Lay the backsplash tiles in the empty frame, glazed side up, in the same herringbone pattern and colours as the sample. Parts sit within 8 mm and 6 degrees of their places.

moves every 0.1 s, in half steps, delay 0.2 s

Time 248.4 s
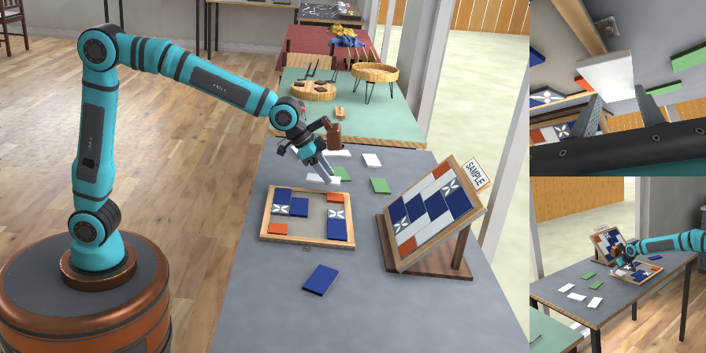C526 R555665586563577491515499599048

R478512482
R489504493500498500500
hold
hold
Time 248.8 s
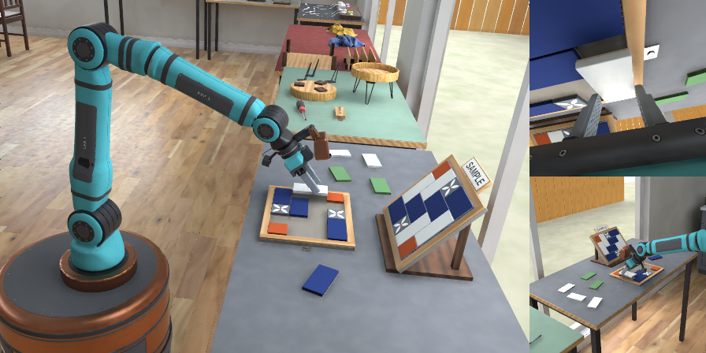C526 R549668580563578494509500600048

hold
hold
R498498502
R498498504
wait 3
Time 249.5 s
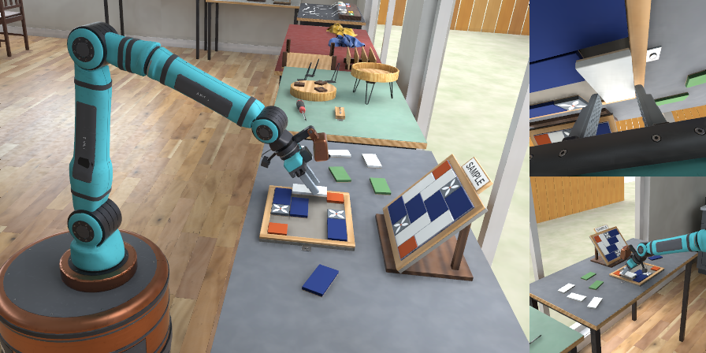C526 R549669580563578494509500600048

R498504502
R498512502500500502500
R498518502
R498518500
R498514500
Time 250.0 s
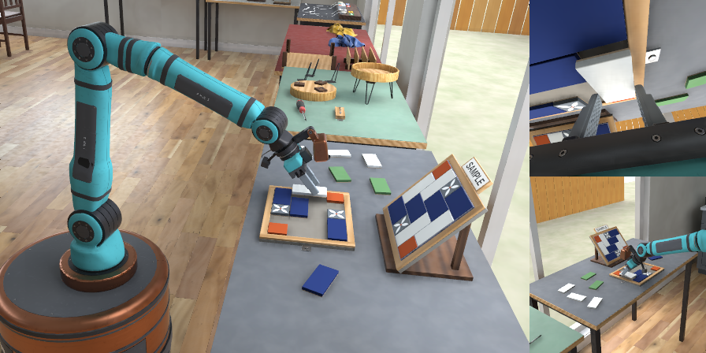C526 R549670580562578494509500600048

R498510500500500500510
R498504500500500500506
hold
hold
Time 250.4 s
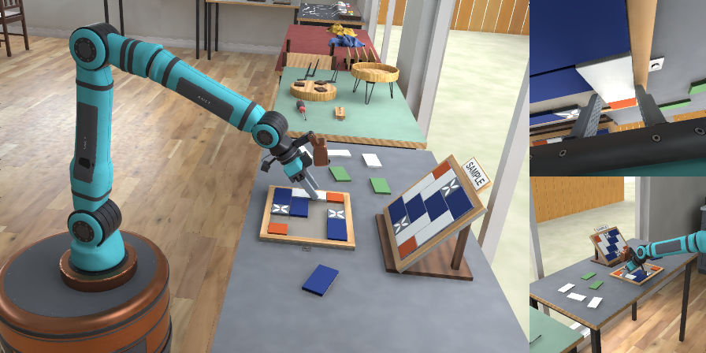C526 R549673580562578494509500600051

R498498502
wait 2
R498484502
R499472508
R497456530500496500500
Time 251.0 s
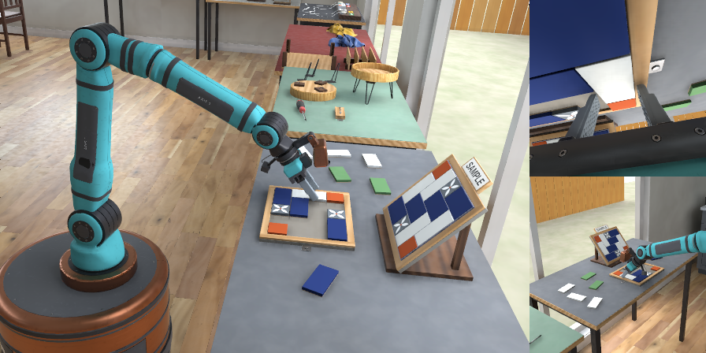C526 R549673580562579494509500600054

R496452559500492500500
R496456591498488500500
R494466613500486500540
R495476626500484500540
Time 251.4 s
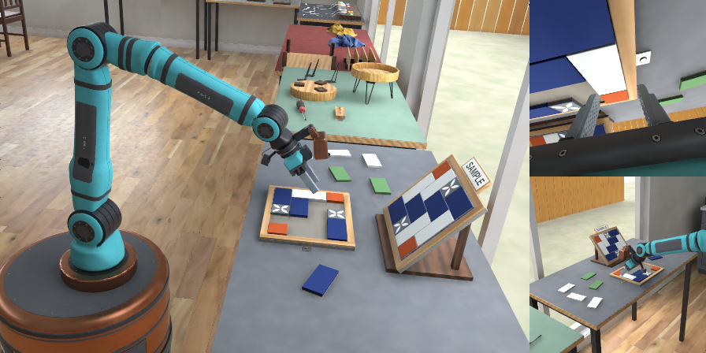C526 R548666586562579496507500600054

R493484630500482502540
R494490630500482502522
R494494630502482502500
R495496632502484500500
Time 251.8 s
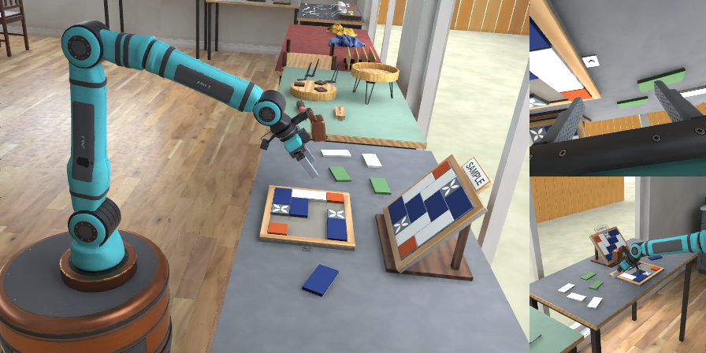C526 R548663605562579500499501600106

R493500632502484500500
R492504632500484500500
R493506630500484502500
R494510630502484502500
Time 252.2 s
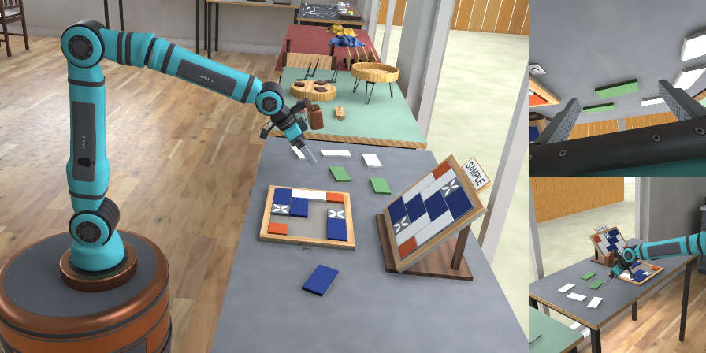C526 R547663630561579507488500599110

R494514627502484500500
R493520617502484500500
R493524601500486500500
R497524575
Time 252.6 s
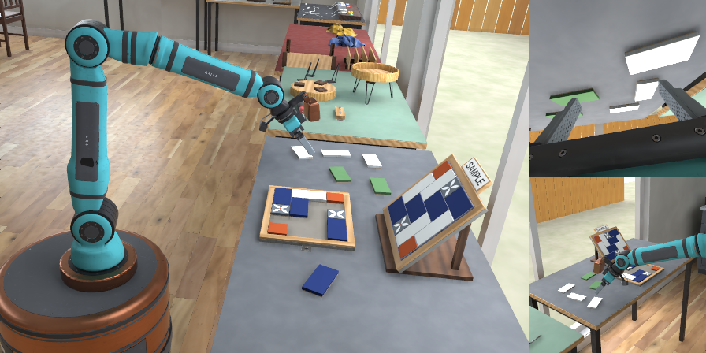C526 R546664650559580512480500598110

R498522549502496500500
R498512524502498501500
hold
hold
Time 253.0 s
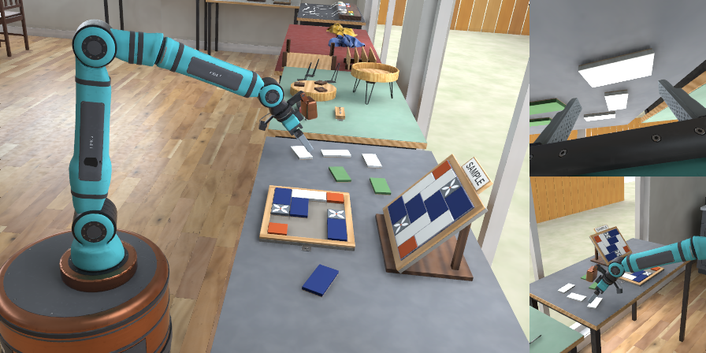C526 R546669665558580515474501597110

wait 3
R499498498
hold
R497498497
hold
hold
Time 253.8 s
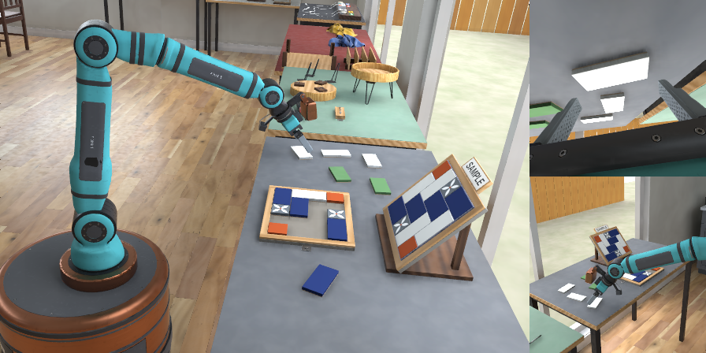C526 R546670666558580516473500596110

hold
R499510498
R497524497
R497530497
R499526498
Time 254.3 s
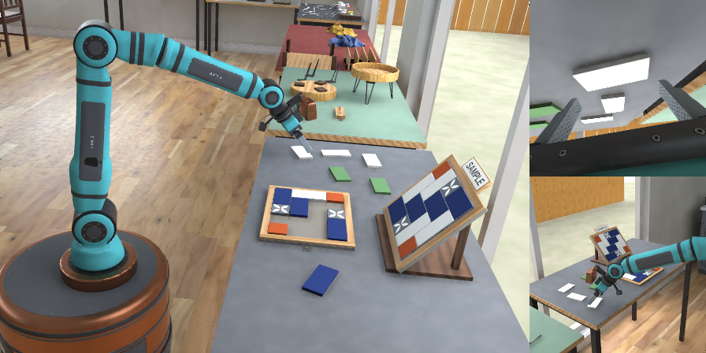C526 R546670666558580516473500596110

R499514498
R498506499
hold
R498498499500500500480
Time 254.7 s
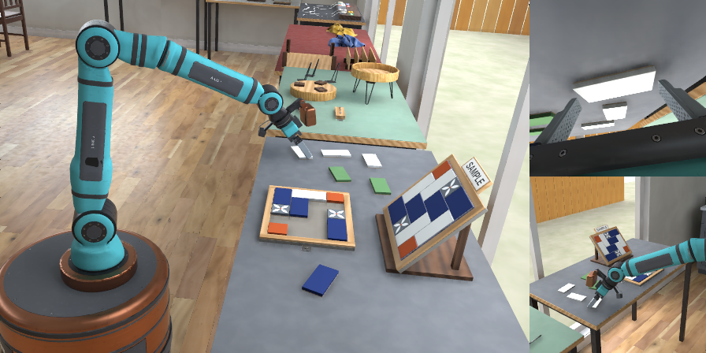C526 R546675666558580516473500596110

hold
hold
hold
hold
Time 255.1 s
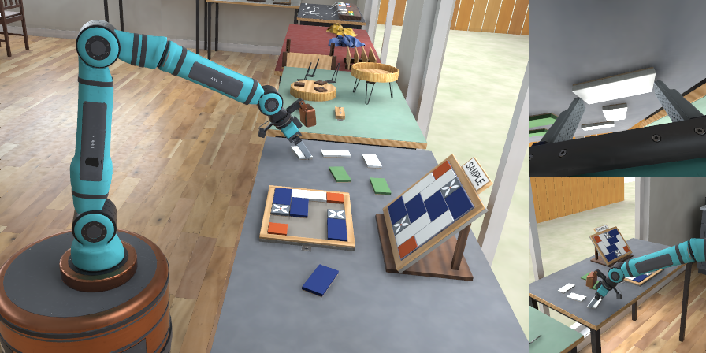C526 R546675666558580516473500596099

hold
R498482499
R497468495500502500500
R495454474500512500500
R491450450500522500500
R488454425500534498500
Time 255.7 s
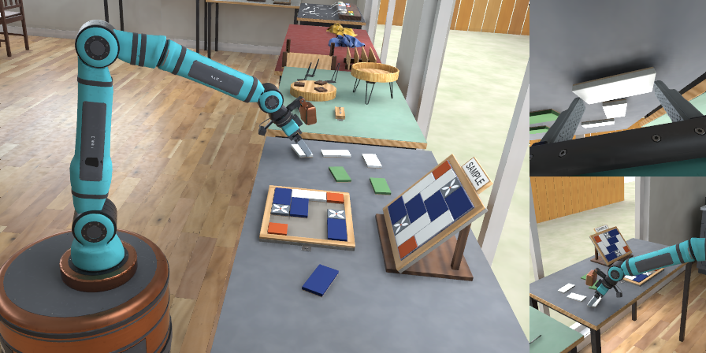C526 R546673665558580516474500597098

R487460409500542498500
R486470400500546500500
R486478398498548500500
R485482398498548500500
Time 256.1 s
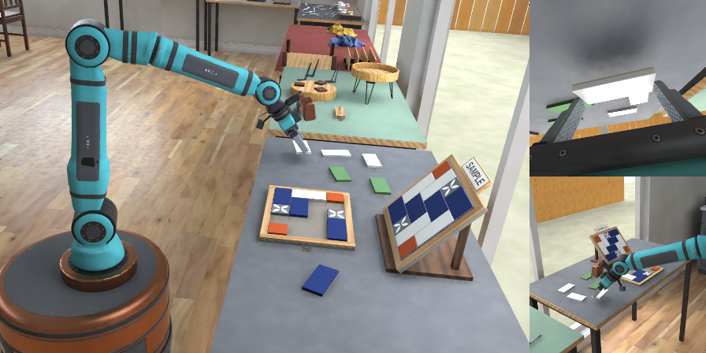C526 R544665651560580502497499600098

R485486399498548500500
R486488397498548500500
R484490397498548500500
R483492397498548501500
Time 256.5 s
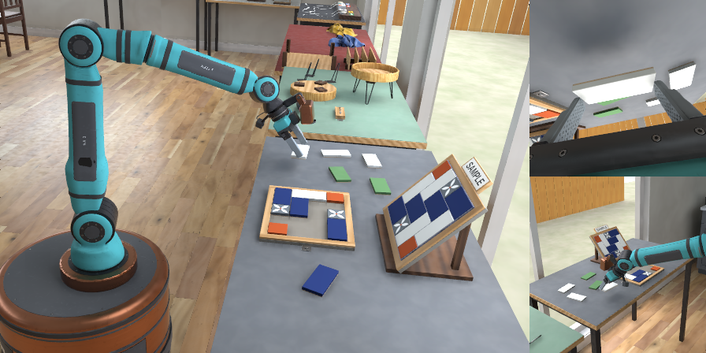C526 R542663635559580487522499598098

R484492398500546500500
R485494398500546500500
R484496398497548499500
R483496398497548499500
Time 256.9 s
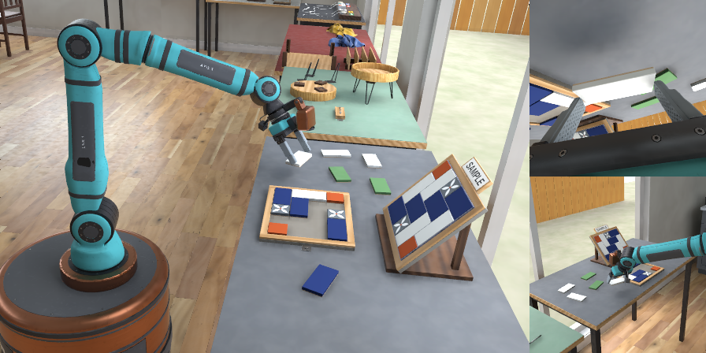C526 R539662618552580472548499588098

R484498397497548500500
R483498397500546500500
R482500396500548500500
R480500397499548501500
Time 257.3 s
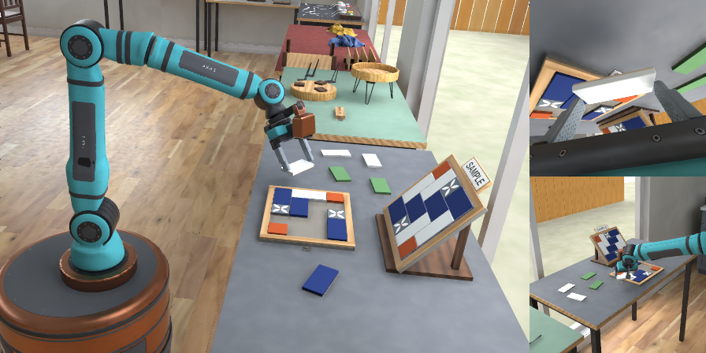C526 R537661600543580457571500570098

R482502395499548502500
R482504395499548502500
R482504397499546502500
R482504397498546499500
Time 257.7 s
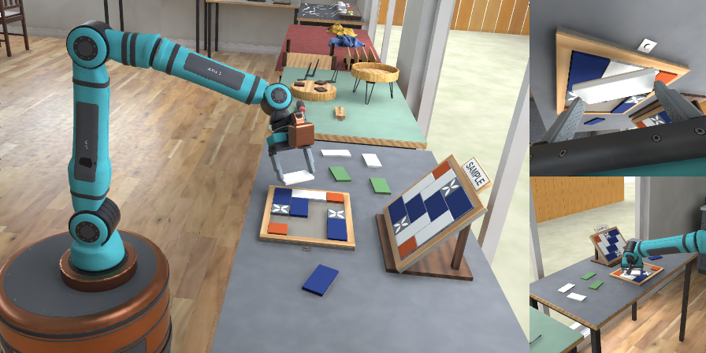C526 R534662580527580447590500544098

R481506395498548499500
R481510392498548499500
R482512392500546502500
R482516397500542502500
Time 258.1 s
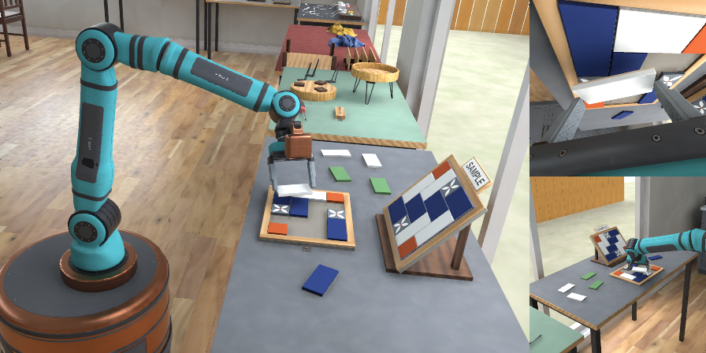C526 R531663564513580442598499521098

R482518407500538502500
R485520427498528500500
R491518450498518500500
R494512472
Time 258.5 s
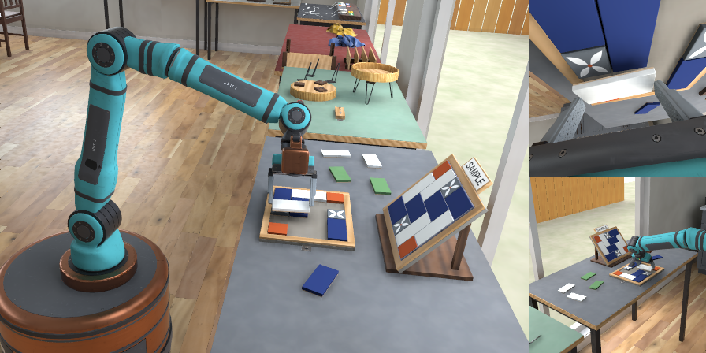C526 R528666546498580440600500496098

hold
hold
hold
hold
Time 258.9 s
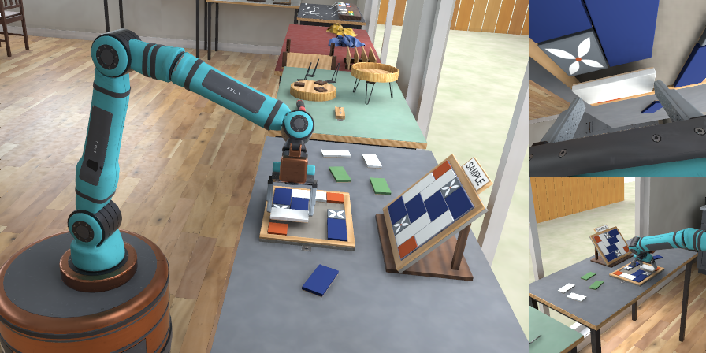C526 R527669541495580440600500491098

hold
R498496504
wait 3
R498504502
R498512502
R498518502
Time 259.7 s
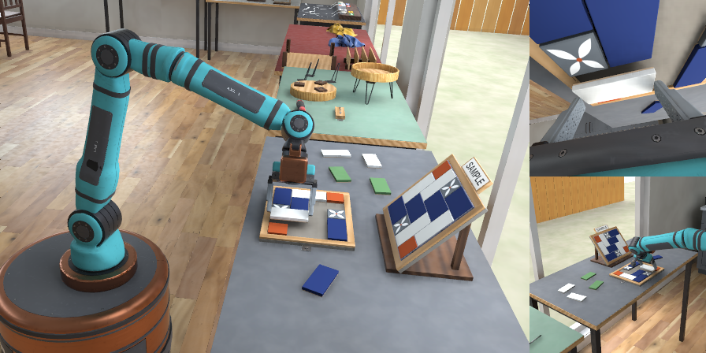C526 R527669542495580440600500491098

R498518502
R498514502
R498510502502500500510
R498504502502500500506
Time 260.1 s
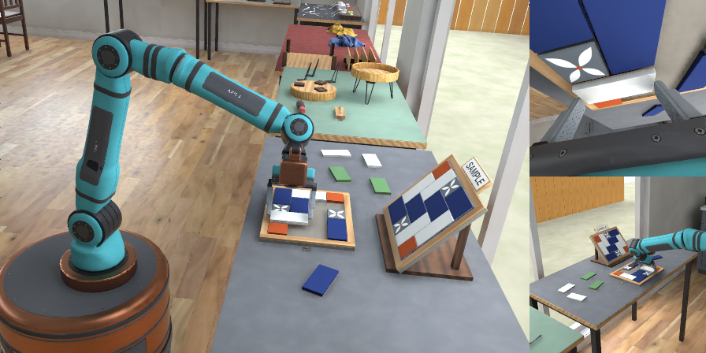C526 R527672542494580440600500491098

hold
hold
hold
hold
R498484500
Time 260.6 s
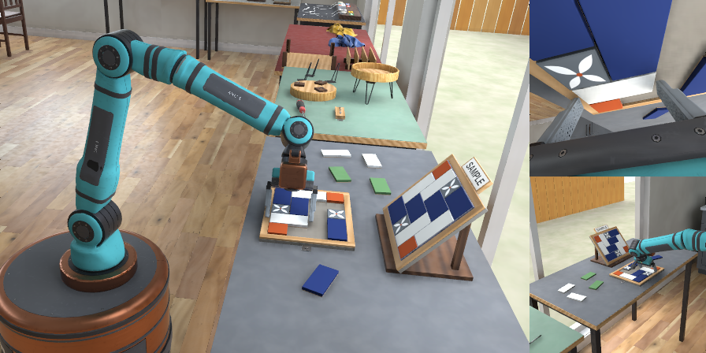C526 R527673542495580441600500491104

R500472496498498500500
R504460480498488500500
R511458461498478500500
R516464443500466500500
R520472433500460498505
